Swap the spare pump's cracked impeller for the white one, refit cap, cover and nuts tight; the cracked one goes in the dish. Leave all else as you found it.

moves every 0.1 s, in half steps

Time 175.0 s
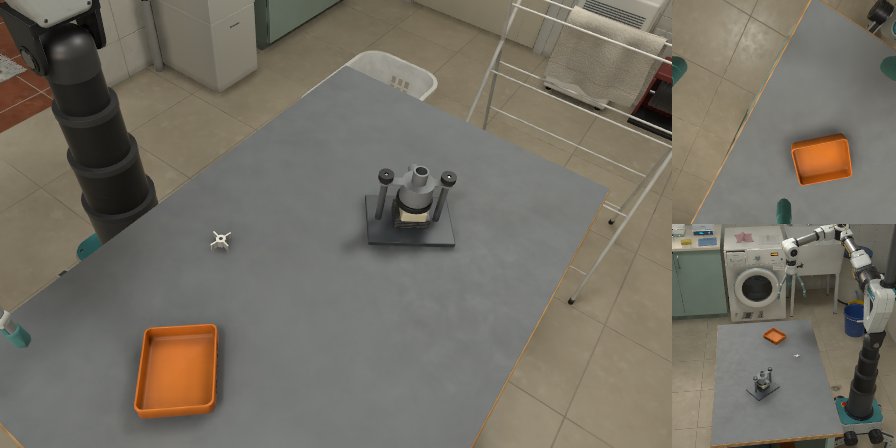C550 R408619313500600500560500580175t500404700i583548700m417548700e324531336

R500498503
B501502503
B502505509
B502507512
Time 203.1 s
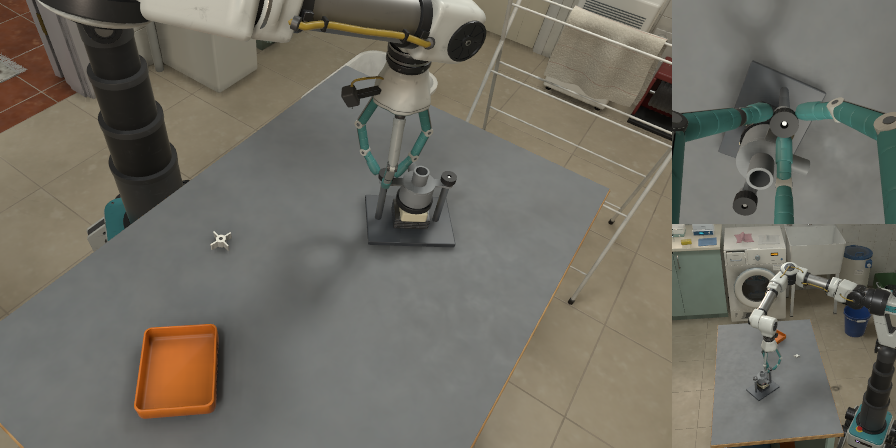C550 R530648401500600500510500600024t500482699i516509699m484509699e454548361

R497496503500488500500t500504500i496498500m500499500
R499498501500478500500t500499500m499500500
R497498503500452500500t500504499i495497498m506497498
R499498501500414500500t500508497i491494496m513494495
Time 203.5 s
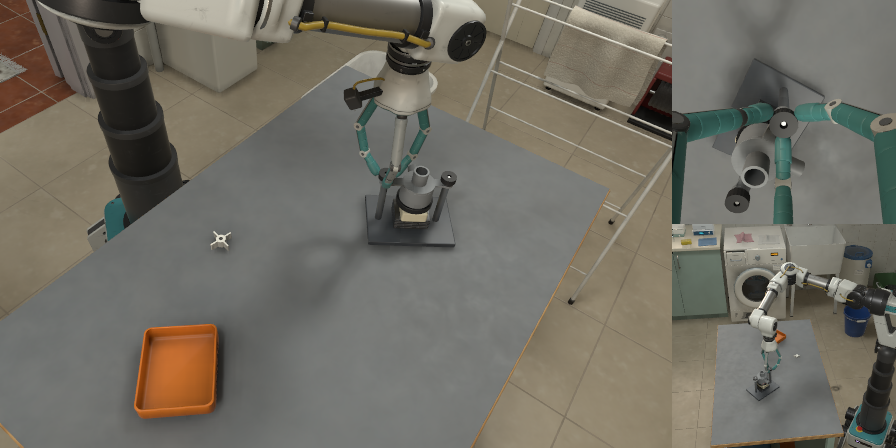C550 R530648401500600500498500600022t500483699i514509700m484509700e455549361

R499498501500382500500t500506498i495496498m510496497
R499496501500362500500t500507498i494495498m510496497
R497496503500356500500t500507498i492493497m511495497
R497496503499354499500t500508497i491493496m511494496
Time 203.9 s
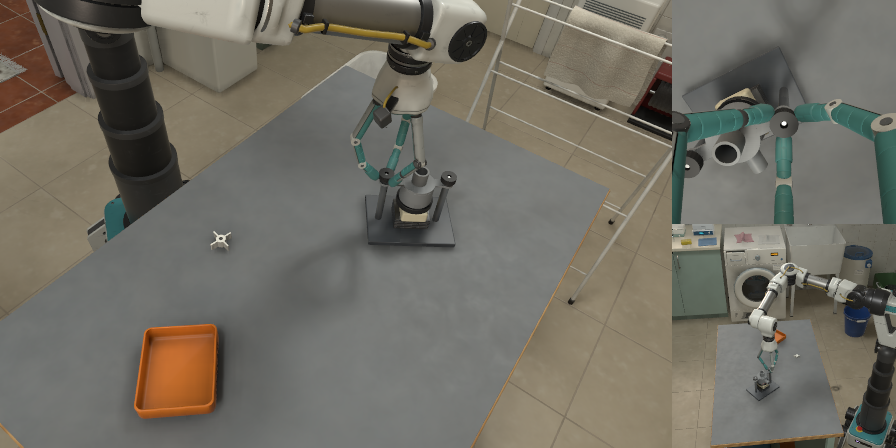C550 R530648401500600500435500576020t500484699i514509699m485508699e454549360

R497496503500352500500
R497496503500352500500
R497496503500352500500t500508498
R497496503501352499500
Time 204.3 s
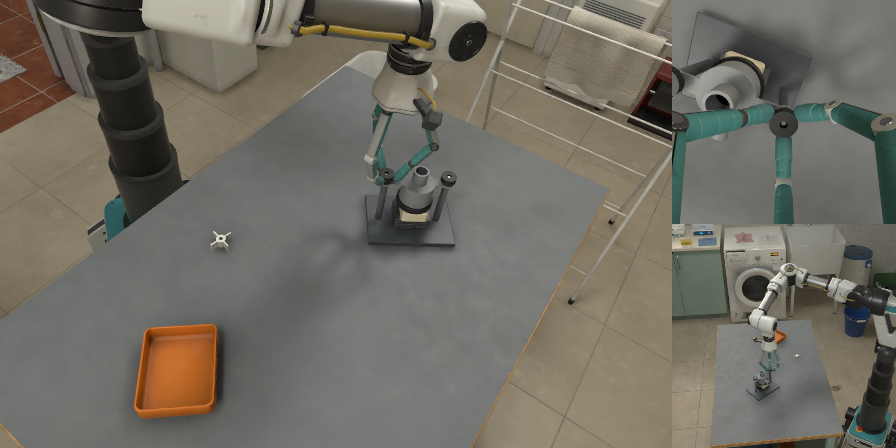C550 R530648401500600500400500505020t500484699i513508699m485508699e454550360

R497496503501352499500
R497496503500352500500
R497496503499352499500
R497496503499352499500
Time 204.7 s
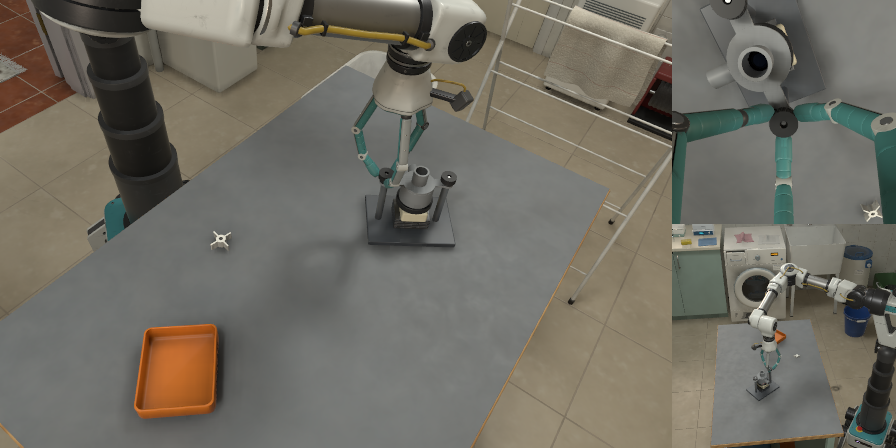C550 R530648401500600500428500430020t500484699i514508699m485508699e454550360

R497496503500352500500
R497496503500352500500
R499496501500352500500
R497496503500352500500
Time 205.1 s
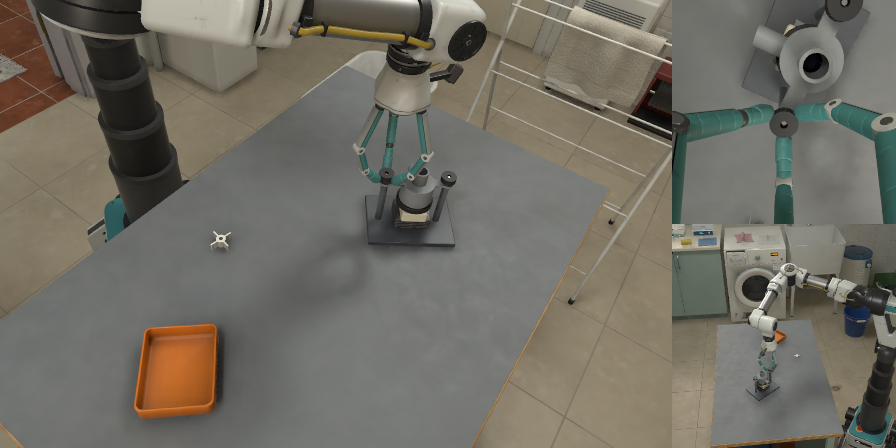C550 R530648401500600500502500400020t500484699i514508699m485508699e454550360

R497496503500352500500
R497496503500352500500
R499496501500352500500
R497496503500352500500
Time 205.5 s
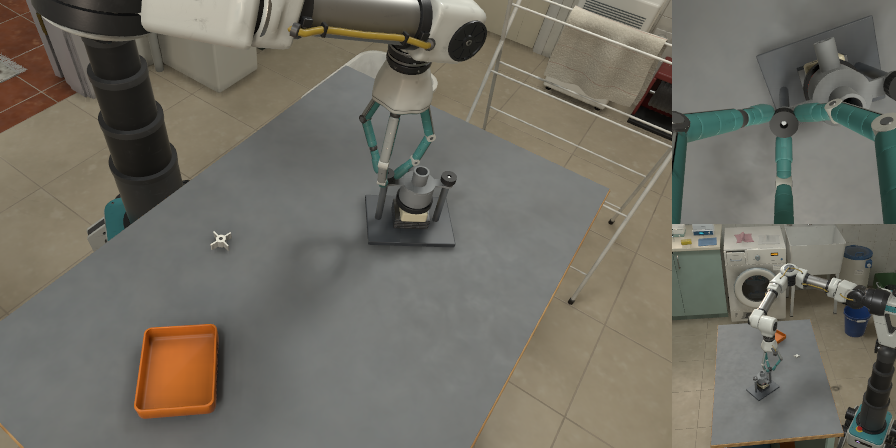C550 R530648401500600500574500433020t500484699i514508699m485508699e454551360

R499496501500352500500
R497496503500354500500
R497496500500378500500
R496496501499420499500
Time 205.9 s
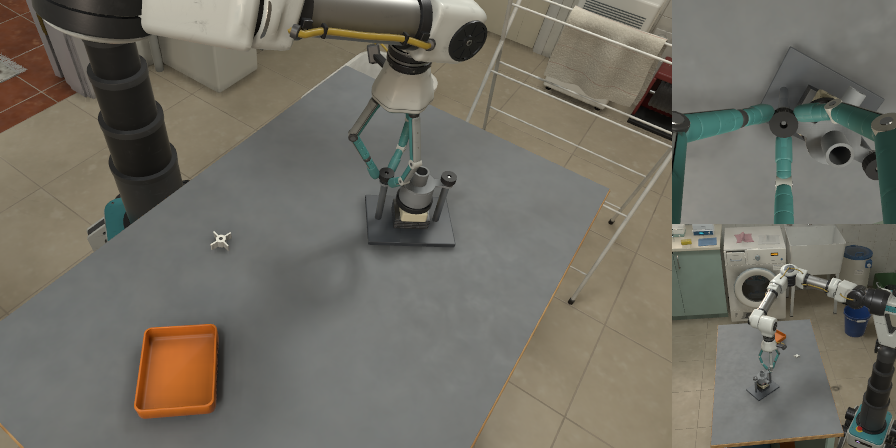C550 R530648401500600500600500506020t500484699i514508699m485508699e454551360

hold
hold
hold
R499496501
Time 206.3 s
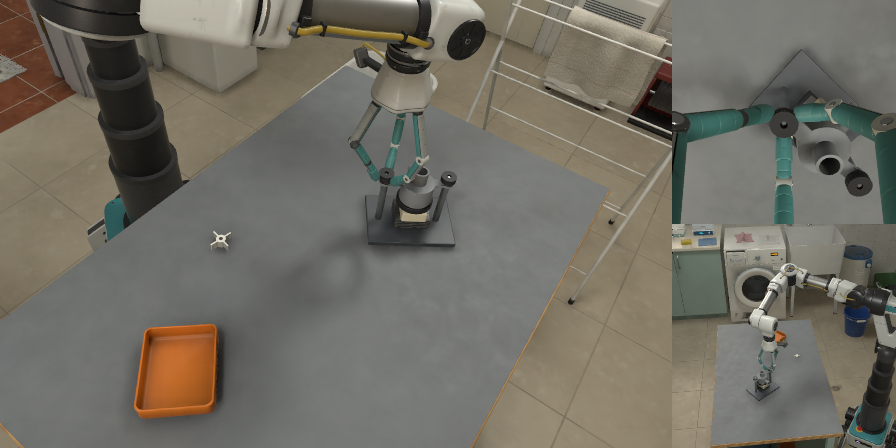C550 R530648401501600500597500523020t500484699i514508699m485508699e454551360

hold
Ri492492497
Rt500506498i494494497m508495497
R499496501500502500500t500502499i498498499m503498499
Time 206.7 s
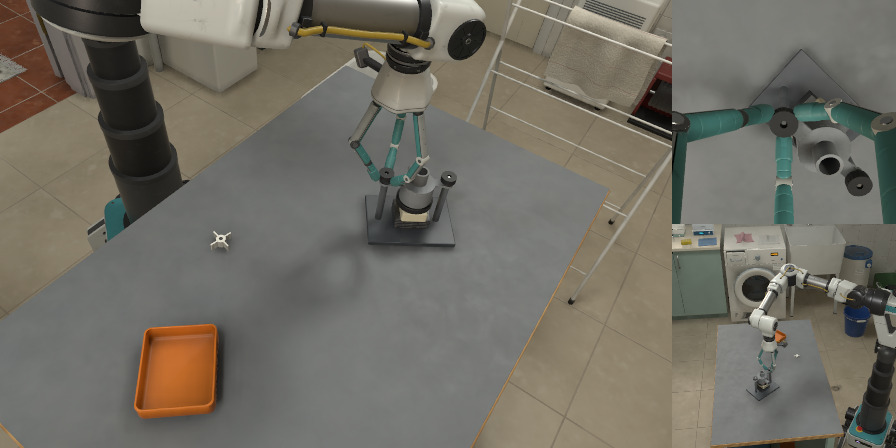C550 R530648401500600500597500523020t500484699i514508699m485508699e454551360

R499496501500506500500t500499500i500501500m499500500
R497496503500518500500t500499500i501501500m499501500
R497494503500538500500t500498500i501501500m498501500
R497494503500572500500t500498500i502502500m498501500
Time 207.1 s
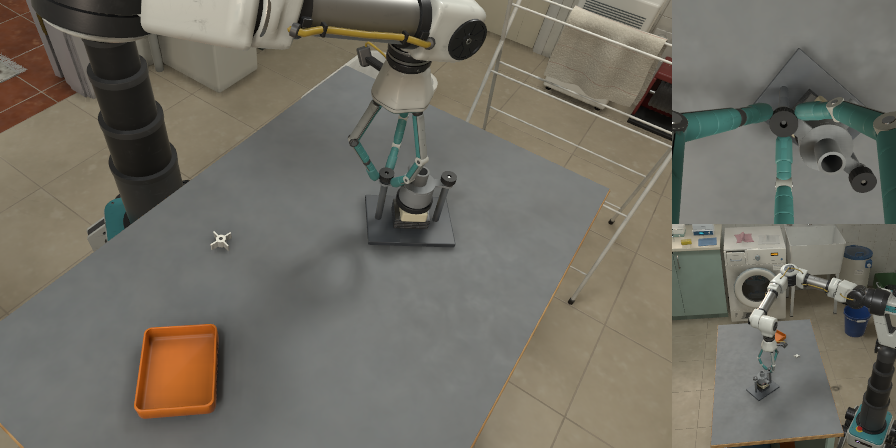C550 R530647401500600500598500517023t500482699i516509699m484509699e454551360

R497496503500606500500m498501500
R497496500500632500500t500499500
R497498500501642499500t500499500
R499496501501646499500t500499500i501500500
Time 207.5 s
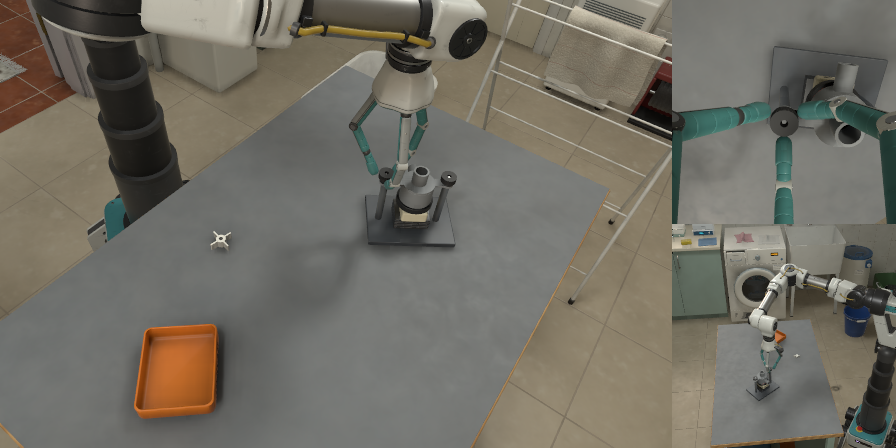C550 R530647401500600500588500452028t500480699i517511699m482510699e454551360

R497498503500646500500
R497496503500646500500t500499500
R497498503500648500500
R497498503500648500500
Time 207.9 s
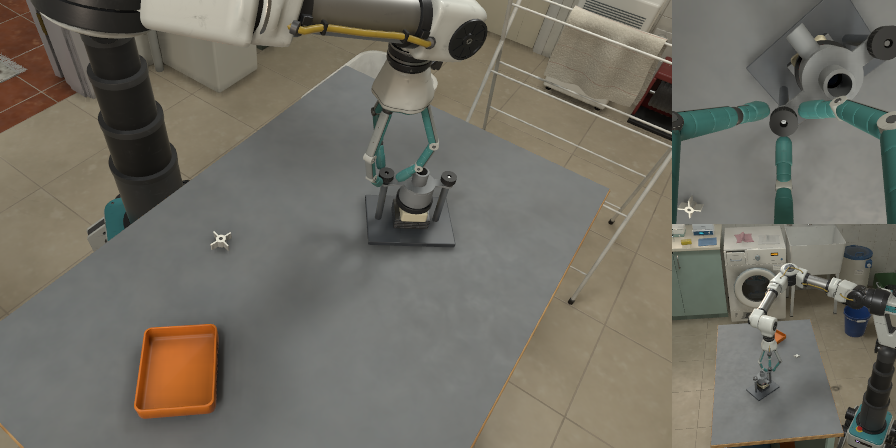C550 R530647401500600500526500403029t500479699i518510699m482510699e454550360

R497498503500648500500
R499496501500646500500
R499496501500646500500
R499496501500646500500
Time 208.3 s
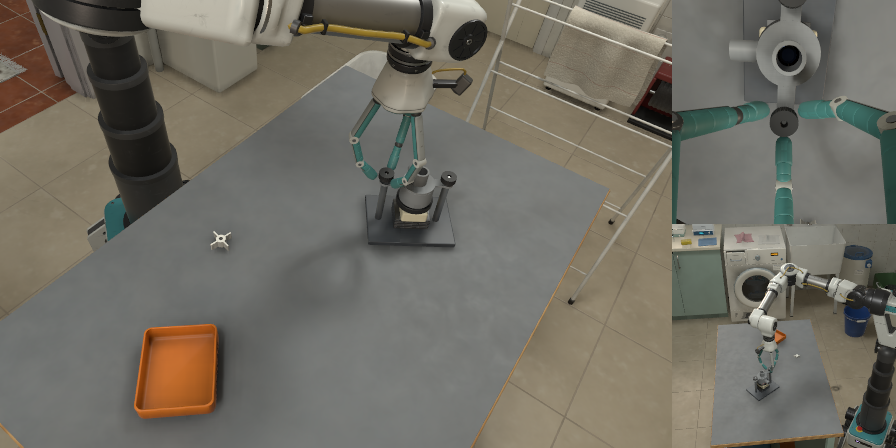C550 R530647401500600500448500415029t500479699i518510699m482510699e454550360

R497496503500648500500
R497498503500648500500
R496498501500648500500
R496498501500646500500
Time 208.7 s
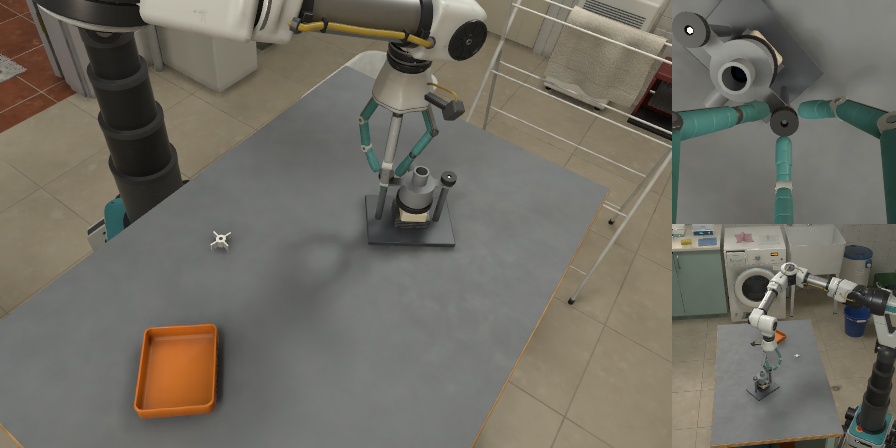C550 R530647401500600500402500480029t500479699i518510699m482510699e454549360

R499496501500646500500
R499496501500646500500e503510500
R499496501500648500500
R497498503500648500500
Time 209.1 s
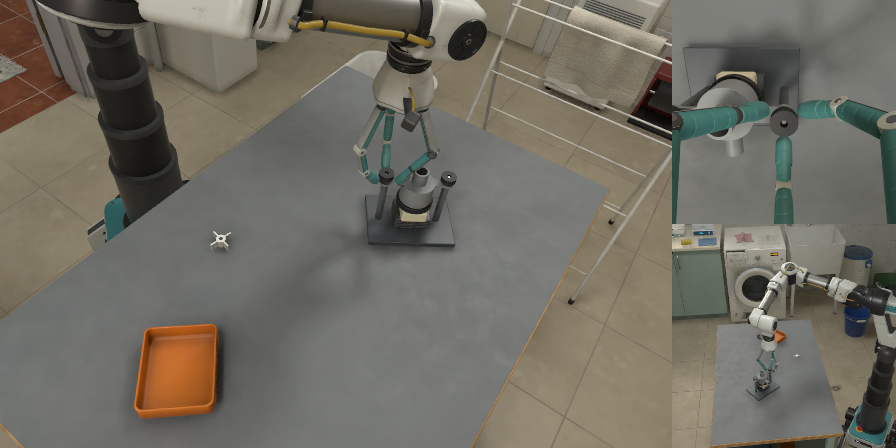C550 R530647401500600500418500557029t500479699i518510699m482510699e454549360

R497498503500648500500
R497498503500648500500
R499500501500640500500
R499500501500602500500
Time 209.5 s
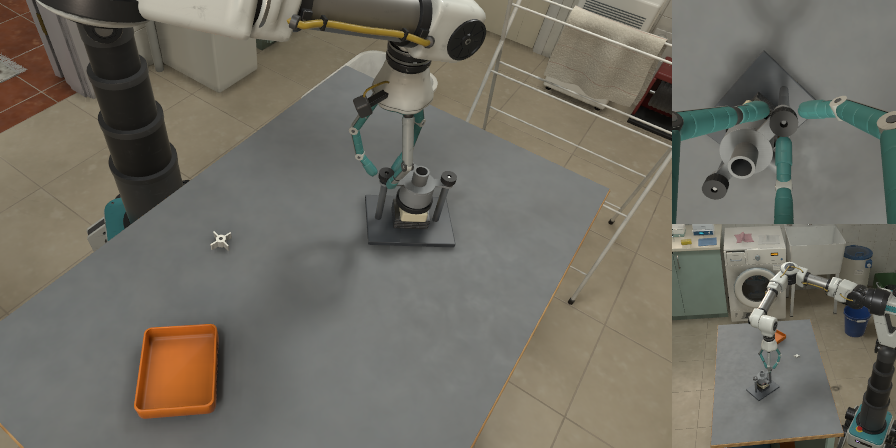C550 R530647401500600500485500599029t500479699i518510699m482510699e454548361

hold
R497498503
hold
R497496503500502500500
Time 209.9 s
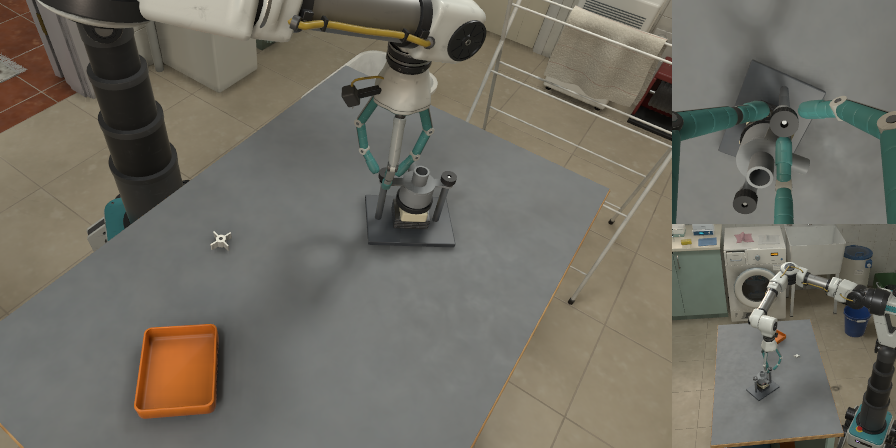C550 R530648401500600500510500600029t500479699i518510699m482510699e454548361

hold
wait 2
R497498503500498500500t500504500i496498500m504498500
R497498503500496500500
R497498503500494500500t500504500i496498500m504498500
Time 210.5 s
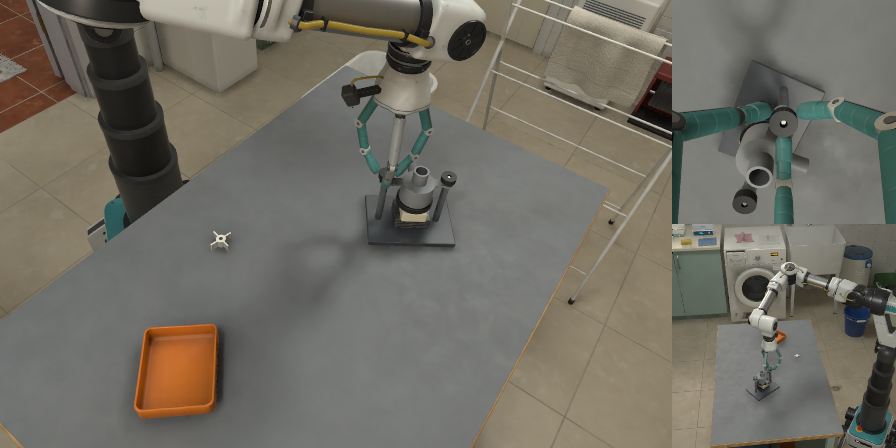C550 R530647401500600500510500600024t500482699i515509699m484509699e454548361

R497498500500492500500t500504500i496498500m500500501
R497498500500484500500t500501500i499499500m501499500
R499498501500470500500t500504498i494496497m508496497
R499498501500434500500t500507497i490493496m513492495
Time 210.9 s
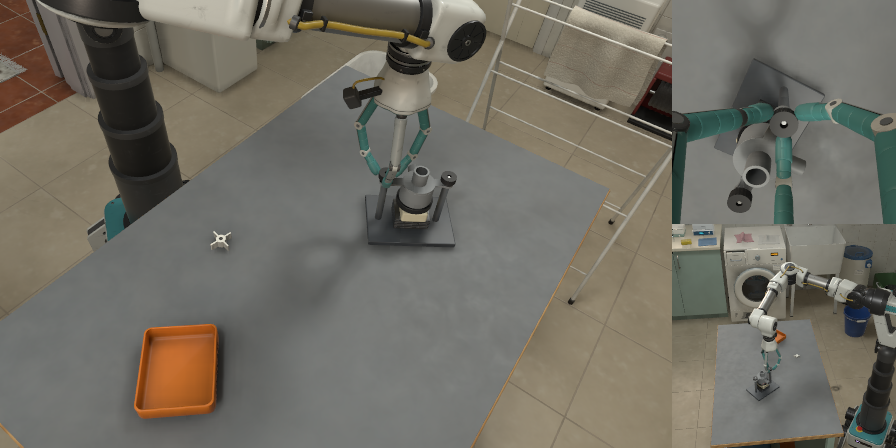C550 R530647401500600500502500600022t500483699i514509699m485509700e454548361

R499498501499396499500m512493495
R499496501499370499500t500507498m511494496
R497496503499358499500
R499496501500354500500
